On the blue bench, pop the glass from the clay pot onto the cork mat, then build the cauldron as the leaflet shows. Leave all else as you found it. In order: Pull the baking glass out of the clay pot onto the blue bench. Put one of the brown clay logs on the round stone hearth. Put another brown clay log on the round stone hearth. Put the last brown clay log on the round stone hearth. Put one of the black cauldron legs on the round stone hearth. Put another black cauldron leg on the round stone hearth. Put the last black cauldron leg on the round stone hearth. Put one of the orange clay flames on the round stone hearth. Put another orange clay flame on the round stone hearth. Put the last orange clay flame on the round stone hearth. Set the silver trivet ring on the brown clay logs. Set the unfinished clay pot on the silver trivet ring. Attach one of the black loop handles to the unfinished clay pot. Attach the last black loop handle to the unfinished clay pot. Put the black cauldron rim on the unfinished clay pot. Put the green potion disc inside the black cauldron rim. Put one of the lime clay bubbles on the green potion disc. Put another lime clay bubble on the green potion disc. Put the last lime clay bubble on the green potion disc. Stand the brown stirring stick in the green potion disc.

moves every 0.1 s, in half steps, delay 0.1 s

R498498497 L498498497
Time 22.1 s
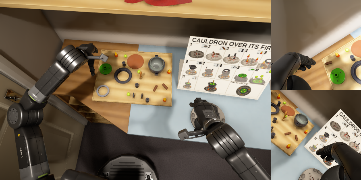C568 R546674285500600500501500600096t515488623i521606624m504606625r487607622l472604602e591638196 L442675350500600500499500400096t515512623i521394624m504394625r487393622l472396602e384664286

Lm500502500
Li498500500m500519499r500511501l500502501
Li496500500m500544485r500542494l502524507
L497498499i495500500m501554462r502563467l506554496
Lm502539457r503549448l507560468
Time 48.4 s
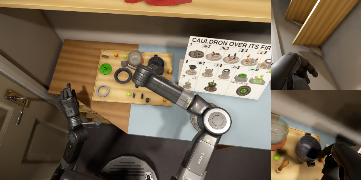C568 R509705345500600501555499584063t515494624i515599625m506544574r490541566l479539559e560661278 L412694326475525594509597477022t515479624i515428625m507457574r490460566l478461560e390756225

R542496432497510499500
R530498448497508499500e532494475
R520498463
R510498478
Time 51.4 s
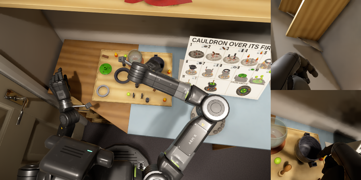C568 R505705349500600500562500578063t515494624i515599625m506544574r490541566l479539559e559661290 L398694346475524594509597477022t515479624i515428625m507457574r490460566l478461560e377756245

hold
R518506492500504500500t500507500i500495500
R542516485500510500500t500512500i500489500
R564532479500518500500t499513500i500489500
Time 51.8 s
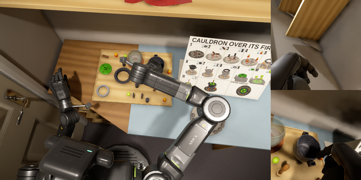C568 R508706348500600500564500577057t515498624i515596626m506544574r490541566l479539559e559661289 L398694346475524594509597477022t515479624i515428625m507457574r490460566l478461560e377756245

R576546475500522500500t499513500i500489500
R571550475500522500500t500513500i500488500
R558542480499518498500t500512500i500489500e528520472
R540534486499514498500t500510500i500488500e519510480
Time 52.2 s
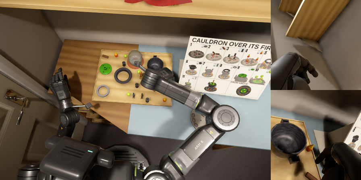C568 R524717343500600500575500566029t515517624i515578626m506544574r490541566l479539559e570668281 L399694346475524594509597477022t515479624i515428625m507457574r490460566l478461560e377756245

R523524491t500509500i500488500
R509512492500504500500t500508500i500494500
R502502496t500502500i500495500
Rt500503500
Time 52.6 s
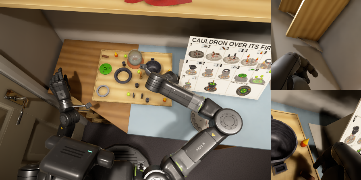C568 R527720342500600500578500563015t515526624i515568626m506544574r490541566l479539559e571669279 L399694346475524594509597477022t515479624i515428625m507457574r490460566l478461560e377756245

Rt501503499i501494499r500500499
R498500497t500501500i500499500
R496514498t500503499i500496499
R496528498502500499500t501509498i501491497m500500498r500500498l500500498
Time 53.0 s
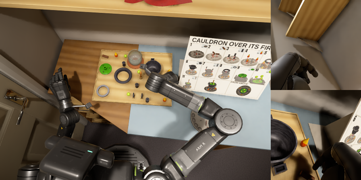C568 R527722342500600500578500563011t515528624i515564625m506544574r490541566l479539559e571670279 L399694346475524594509597477022t515479624i515428625m507457574r490460566l478461560e377756245

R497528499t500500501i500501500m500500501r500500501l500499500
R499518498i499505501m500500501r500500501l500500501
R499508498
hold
